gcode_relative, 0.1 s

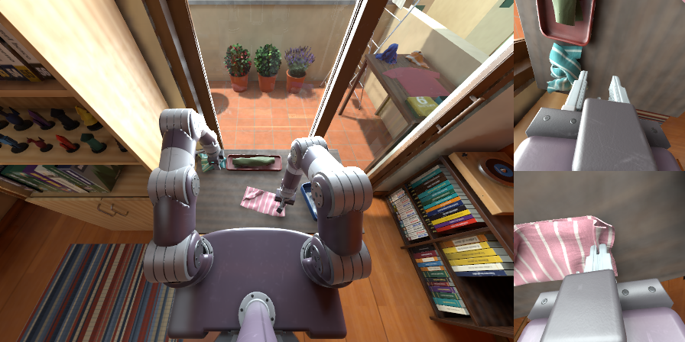R 358 -137 21, 0 1 -100, -25 -97 -1, 3. L 543 210 134, 9 1 -100, -100 0 -9, 39. Base. Head 0 57. Camera 14 0 899, 54 0 -84, 0 -100 0

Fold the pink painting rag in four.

T1 G91 G1 X0.1 Y0.7 Z5.4 A-0.2 B0.0 C0.3 S3.8
